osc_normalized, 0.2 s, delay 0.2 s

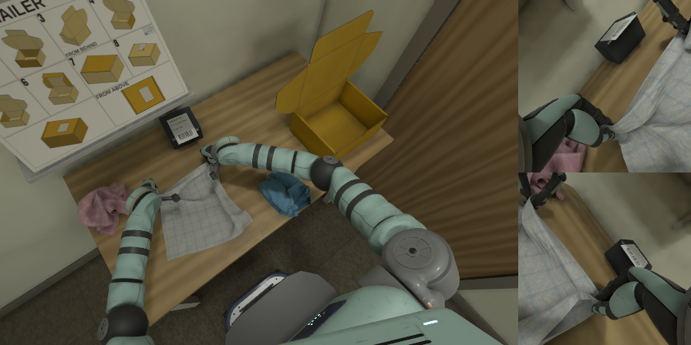R 637 -126 29, -1 0 -100, 98 20 -1, 0, tips 12 30 105, 18 41 105, 4 43 107. L 640 89 30, 0 1 -100, -99 15 1, 0, tips 10 -33 104, 18 -40 105, 3 -42 105. Base. Camera 196 24 897, 32 -28 -91, -60 -80 3

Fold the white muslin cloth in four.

[0.000, 0.000, 0.000, 0.000, 0.000, 0.000, 1.00, 0.000, 0.000, 0.000, 0.000, 0.000, 0.000, 0.000, 0.000, 0.000, 0.004, 0.006, -0.003, 0.000, 0.000, 0.000, 1.00, 0.000, 0.000, 0.000, 0.000, 0.000, 0.000, 0.000, 0.000, 0.000, 0.000, 0.000, 0.000]
